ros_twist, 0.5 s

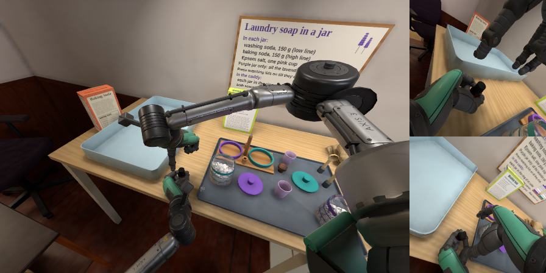R 459 -114 148, 0 0 -100, 69 -73 1, 88, tips 15 -3 125, 23 98 126, 6 102 125, -10 40 66, -21 39 59. L 473 -123 33, 63 -68 -38, -73 -68 1, 0, tips 19 -38 122, 18 -52 122, 6 -46 62, -10 -43 56, -22 -41 51. Base. Head -24 33. Camera 136 -36 505, 69 -34 -64, -40 -91 5

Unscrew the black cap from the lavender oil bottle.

right_twist: {linear: {x: -0.005, y: 0.011, z: -0.093}, angular: {x: 0.00, y: 0.00, z: 0.00}}
right_gripper: {position: 0.045}
right_thumb: {thumb_x: 0.000, thumb_y: 0.034, thumb_z: 0.000}
right_index: {index_x: 0.001, index_y: -0.032, index_z: 0.000}
right_middle: {middle_x: 0.000, middle_y: -0.038, middle_z: 0.000}
right_ring: {ring_x: 0.000, ring_y: 0.000, ring_z: 0.000}
right_little: {little_x: 0.000, little_y: 0.000, little_z: 0.000}
left_twist: {linear: {x: 0.000, y: 0.000, z: 0.000}, angular: {x: 0.00, y: 0.00, z: 0.00}}
left_gripper: {position: 0.000}
left_thumb: {thumb_x: 0.000, thumb_y: 0.000, thumb_z: 0.000}
left_index: {index_x: 0.000, index_y: 0.000, index_z: 0.000}
left_middle: {middle_x: 0.000, middle_y: 0.000, middle_z: 0.000}
left_ring: {ring_x: 0.000, ring_y: 0.000, ring_z: 0.000}
left_little: {little_x: 0.000, little_y: 0.000, little_z: 0.000}
cmd_vel: {linear: {x: 0.000, y: 0.000}, angular: {z: 0.000}}
head: {pan: 0.00, tilt: 0.00}
